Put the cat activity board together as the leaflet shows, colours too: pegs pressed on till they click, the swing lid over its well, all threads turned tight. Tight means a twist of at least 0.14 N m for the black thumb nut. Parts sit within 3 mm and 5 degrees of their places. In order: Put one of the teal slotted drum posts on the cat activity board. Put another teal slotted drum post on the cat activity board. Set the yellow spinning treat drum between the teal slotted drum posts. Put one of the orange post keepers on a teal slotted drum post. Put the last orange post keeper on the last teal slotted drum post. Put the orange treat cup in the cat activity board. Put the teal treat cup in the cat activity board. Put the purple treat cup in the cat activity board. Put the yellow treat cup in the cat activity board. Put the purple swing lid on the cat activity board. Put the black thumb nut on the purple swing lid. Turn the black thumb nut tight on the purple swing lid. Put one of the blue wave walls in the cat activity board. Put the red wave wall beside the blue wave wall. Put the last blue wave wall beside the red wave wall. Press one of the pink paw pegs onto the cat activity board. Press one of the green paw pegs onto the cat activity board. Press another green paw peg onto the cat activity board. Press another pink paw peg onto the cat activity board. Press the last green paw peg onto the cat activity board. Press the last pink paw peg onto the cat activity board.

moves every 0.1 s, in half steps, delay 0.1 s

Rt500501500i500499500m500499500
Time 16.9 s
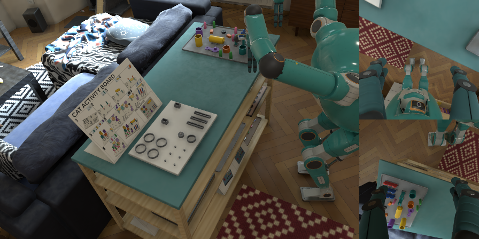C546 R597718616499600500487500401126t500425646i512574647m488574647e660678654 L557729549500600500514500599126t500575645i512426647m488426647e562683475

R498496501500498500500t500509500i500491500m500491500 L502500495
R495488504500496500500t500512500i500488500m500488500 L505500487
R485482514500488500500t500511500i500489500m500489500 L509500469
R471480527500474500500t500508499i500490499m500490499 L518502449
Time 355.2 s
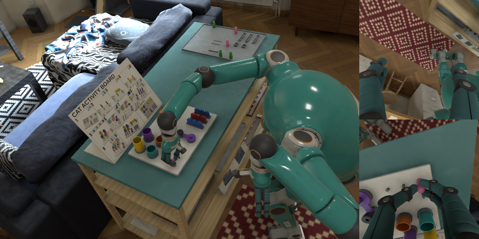C546 R459768442494600497435494425003t500490644i512508646m488511646e499715509 L536730376500600500504500600126t500575645i512426647m488426647e585707333

hold
hold
R500500500
hold
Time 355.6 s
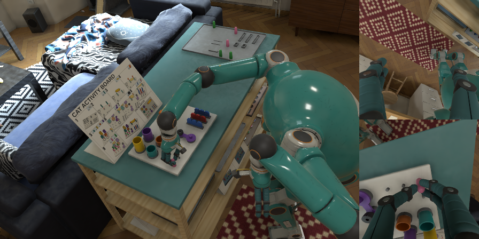C546 R459768442494600497435494425003t500490644i512508646m488511646e499715509 L535730376500600500504500600126t500575645i512426647m488426647e585707333

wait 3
R498512501t500511495i500492496m500490496
R498520501502500499500t500501500i500499500m500499500
R499522503t500499500i500502500m500501500
Rt500497500i500503500m500503500
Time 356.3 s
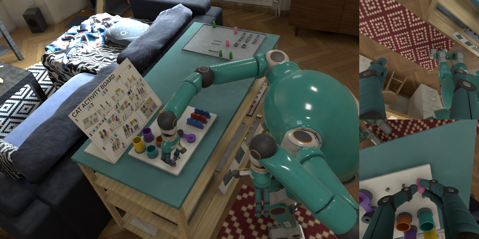C546 R459768442494600497435494425005t500489644i512509645m488512646e499716509 L536730376500600500504500600126t500575645i512426647m488426647e585707333

Rt500497500i500504500m500504500
R498510501t500494500i500508501m500506500
R500494500t500493500i500508501m500506500
R500482500i500508501m500503500
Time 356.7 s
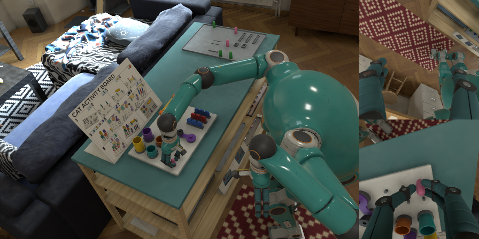C546 R459770442495600498435495425013t500485645i512513645m488516646e499717508 L535730376500600500504500600126t500575645i512426647m488426647e585707333

R500464500t500498501i500504501
R499452503i500501500
R502454513i500499500
R507466528
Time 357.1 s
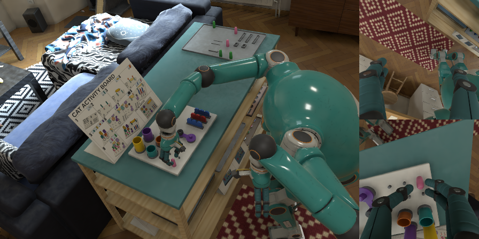C546 R458764442495600498435495425023t500480645i512520647m488519646e499713508 L535730376500600500504500600126t500575645i512426647m488426647e585707333

R510480553500502500500
R512490574e488490586
R518496596501502497500
R523500611501502497500
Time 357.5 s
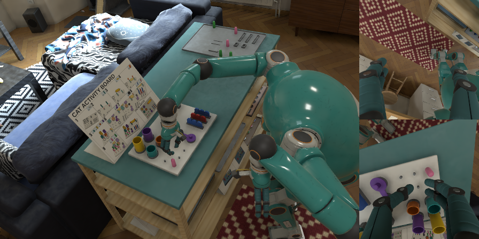C546 R461758455494600498434494425022t500480646i512519646m488519646e497710526 L535730376500600500504500600126t500575645i512426647m488426647e585707333

R524500619501504497500
R525500621
R527500620501502497500e528500618
R529502619501504497500e539496612
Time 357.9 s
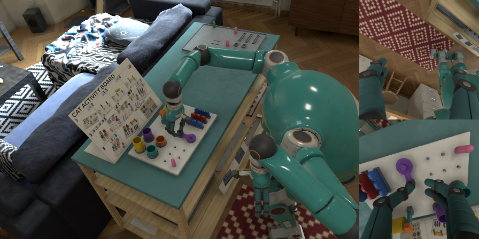C546 R466758478495600498432495427022t500480646i512519646m488519646e499712546 L535730376500600500504500600126t500575645i512426647m488426647e585707333

R532502620
R533500619501502497500
R533498619501502497500
R534500617501504497500
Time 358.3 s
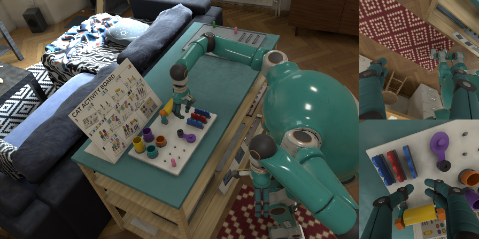C546 R472758504495600498431495428022t500480646i512519646m488519646e509712570 L535730376500600500504500600126t500575645i512426647m488426647e585707333

R534502617e579492586
R537502618501504497500e587486578
R539500617
R541500616501502497500
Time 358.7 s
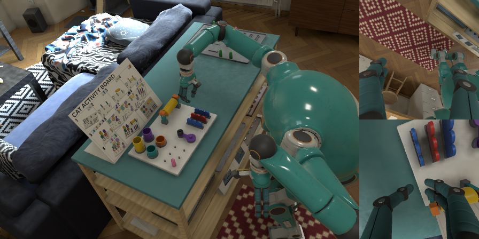C546 R481758532496600499429496430022t500480646i512519646m488519646e532710593 L535730376500600500504500600126t500575645i512426647m488426647e585707333

R541500616501504497500
R542500615
R544500614502502499500
R544498614502504499500
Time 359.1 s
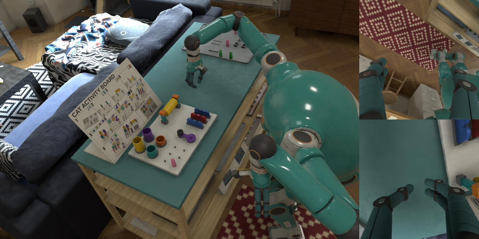C546 R489758555497600499427497431022t500480646i512519646m488519646e549707601 L535730376500600500504500600126t500575645i512426647m488426647e585707333

R546498613
R546500613499502498500
R548502612499504498500
R550500612e574486497
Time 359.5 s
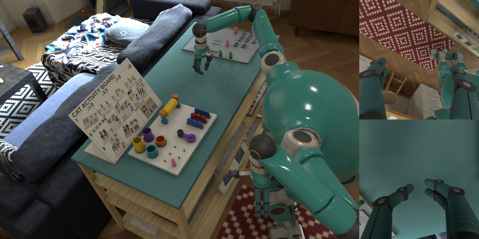C546 R500758583498600499426498433022t500480646i512519646m488519646e575700605 L535730376500600500504500600126t500575645i512426647m488426647e585707333

R551500611502502499500e566488495
R551500611502502499500e556486491
R553502610501504497500e548488490
R552500608e540494492
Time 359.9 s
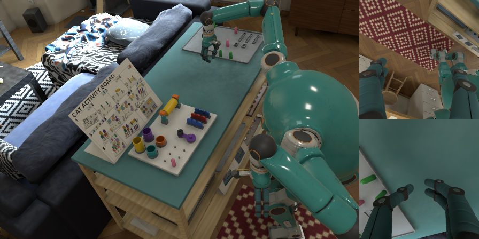C546 R510758604499600500425499434022t500480646i512519646m488519646e586698603 L535730376500600500504500600126t500575645i512426647m488426647e585707333

R552500604502502499500
R549502596502504499500
R540506578
R531512559
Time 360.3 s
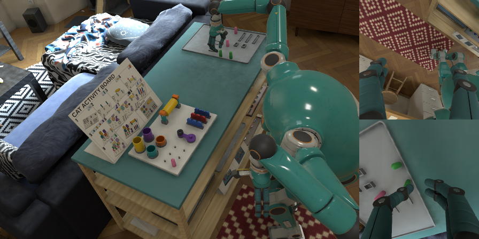C546 R523759629499600500423499437022t500480646i512519646m488519646e593697602 L535730376500600500504500600126t500575645i512426647m488426647e585707333

R519516535
R511516517
R503510505
R500504500
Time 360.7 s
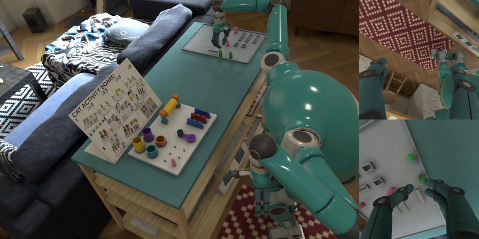C546 R526761635500600500423500437022t500480646i512519646m488519646e593697602 L535730376500600500504500600126t500575645i512426647m488426647e585707333

hold
R500502500
hold
hold
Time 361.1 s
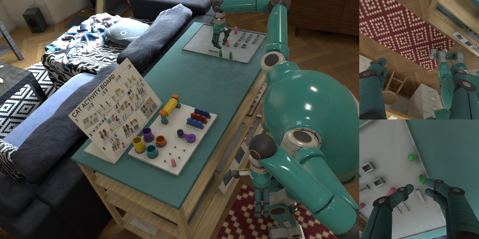C546 R526762635500600500423500437022t500480646i512519646m488519646e593697602 L535730376500600500504500600126t500575645i512426647m488426647e585707333

hold
R495504498
R491512495
R491528495
R496538497
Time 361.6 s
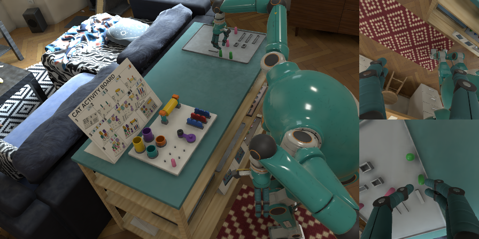C546 R525763635500600500423500437022t500480646i512519646m488519646e593697602 L535730376500600500504500600126t500575645i512426647m488426647e585707333

R500534500
R500522500
R500512500
R500506500
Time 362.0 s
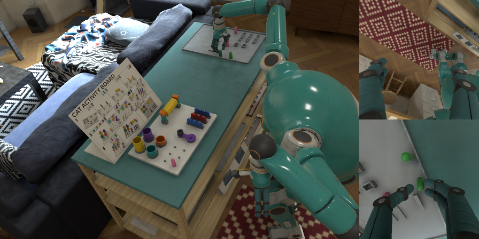C546 R525770635500600500423500437022t500480646i512519646m488519646e591698602 L535730376500600500504500600126t500575645i512426647m488426647e585707333

hold
R500500500500502500500
hold
hold
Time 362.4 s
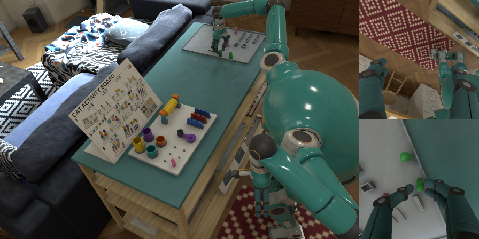C546 R525771635500600500422500437022t500480646i512519646m488519646e591698602 L535730376500600500504500600126t500575645i512426647m488426647e585707333

Rt500505500i500496500m500496500
R502500499498500501500i500495500
Rt500505500m500496500
Rt500505500i500495500m500495500
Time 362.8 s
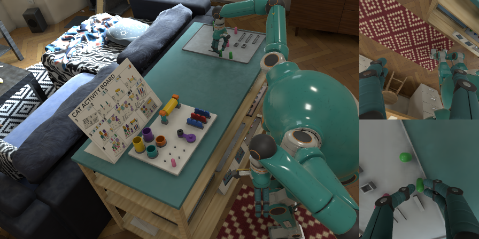C546 R525771634499600500422499437015t500484646i512516646m488516646e591698602 L535730376500600500504500600126t500575645i512426647m488426647e585707333

Rt500505500i500495500
Rt500505500i500495500m500495500
Rt500500499i500498500m500500499
Rt500509496i500494498m500494498
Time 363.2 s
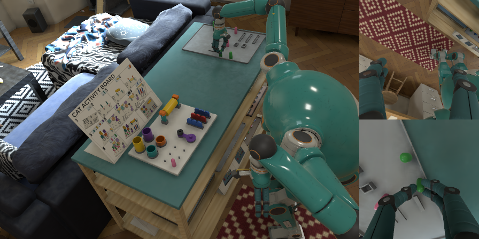C546 R525771634499600500422499437008t500487646i512512647m488513647e591698602 L535730376500600500504500600126t500575645i512426647m488426647e585707333

Rt500518491i500488494m500488494
Rt500524487i500483491m500482492
Rt500522488
R500492500
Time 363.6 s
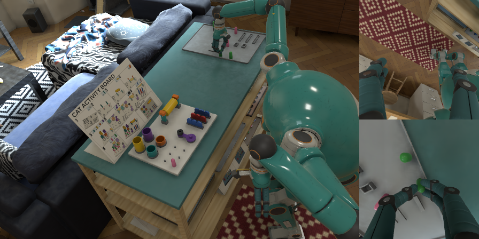C546 R525771634499600500422499437004t500490645i512511646m488512646e591698602 L535730376500600500504500600126t500575645i512426647m488426647e585707333

R500480500t500520489i500484493
R498464496
R495448489
R487442473e506502499
